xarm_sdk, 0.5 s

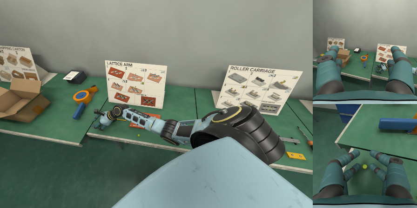R 594 53 34, 45 70 -55, 84 -54 0, 21, tips 19 -18 130, 19 19 130, -19 19 130, -19 -18 130. L 377 376 540, 84 -55 -7, -55 -84 -1, 112, tips 19 66 131, 19 -66 131, -19 -66 131, -19 66 131. Base. Head -38 51. Camera 113 -45 628, 49 -39 -78, -62 -78 0
right.set_servo_cartesian([594.3, 52.8, 34.2, -179.8, -56.6, 57.3])
right.set_gripper_position(159)
right.move_thumb(18.5, -18.5, 130.5)
right.move_index(18.6, 18.7, 130.2)
right.move_middle(-18.6, 18.6, 130.3)
right.move_ring(-18.6, -18.4, 130.3)
left.set_servo_cartesian([376.9, 376.3, 539.6, -171.1, -85.9, -42.1])
left.set_gripper_position(850)
left.move_thumb(18.6, 66.1, 131.0)
left.move_index(18.6, -66.2, 131.0)
left.move_middle(-18.6, -66.2, 131.0)
left.move_ring(-18.6, 66.2, 131.0)
base.move(0.0, 0.0, 0.0)
head.move(-38.4, 51.1)

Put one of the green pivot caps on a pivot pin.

right.set_servo_cartesian([593.9, 53.3, 27.8, -179.9, -56.6, 57.4])
right.set_gripper_position(160)
right.move_thumb(18.5, -18.3, 131.1)
right.move_index(18.6, 18.9, 131.4)
right.move_middle(-18.6, 18.9, 131.4)
right.move_ring(-18.6, -19.0, 131.5)
left.set_servo_cartesian([376.7, 376.1, 539.7, -169.7, -85.9, -43.5])
